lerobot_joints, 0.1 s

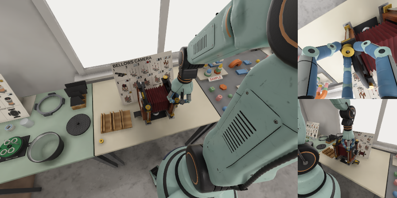R joints 22 -2 137 3 39 -47, 276 -110 257, 0 0 -100, 92 38 0, 29, tips 0 -23 147, 20 11 146, -20 12 147. Torso joints 310. Base. Camera 33 177 771, 50 -26 -83, -46 -89 0
{"j1.pos": 21.7, "j2.pos": -1.7, "j3.pos": 137.3, "j4.pos": 3.0, "j5.pos": 39.4, "j6.pos": -46.5, "grip.pos": 21, "thumb_x.pos": 0.0, "thumb_y.pos": -22.6, "thumb_z.pos": 146.7, "index_x.pos": 19.5, "index_y.pos": 11.1, "index_z.pos": 146.3, "middle_x.pos": -19.6, "middle_y.pos": 11.7, "middle_z.pos": 146.6, "t1.pos": 310.2, "forward.pos": 0.0, "left.pos": 0.0, "turn_left.pos": 0.0}

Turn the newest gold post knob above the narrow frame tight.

{"j1.pos": 21.7, "j2.pos": -1.7, "j3.pos": 137.3, "j4.pos": 3.0, "j5.pos": 39.4, "j6.pos": -46.9, "grip.pos": 16, "thumb_x.pos": 0.0, "thumb_y.pos": -18.6, "thumb_z.pos": 146.7, "index_x.pos": 16.5, "index_y.pos": 9.6, "index_z.pos": 146.3, "middle_x.pos": -16.6, "middle_y.pos": 9.2, "middle_z.pos": 146.6, "t1.pos": 310.2, "forward.pos": 0.2, "left.pos": 0.0, "turn_left.pos": 0.0}
